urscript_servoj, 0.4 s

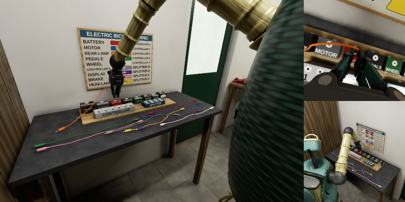R joints 128 -4 4 90 -26 -23 49, 899 -177 108, 32 -12 -94, -37 -93 0, 12. Torso joints 655. Base. Camera 194 378 408, 54 -75 -37, -80 -59 3
servoj([2.2425, -0.0629, 0.0723, 1.5667, -0.4518, -0.3943, 0.8638])
rq_move(229)
set_torso([0.655])
set_base([0.000, 0.000, 0.0000])

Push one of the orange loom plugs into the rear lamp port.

servoj([2.2350, -0.0969, 0.0479, 1.5797, -0.4490, -0.3580, 0.8928])
rq_move(254)
set_base([0.000, 0.000, 0.0001])
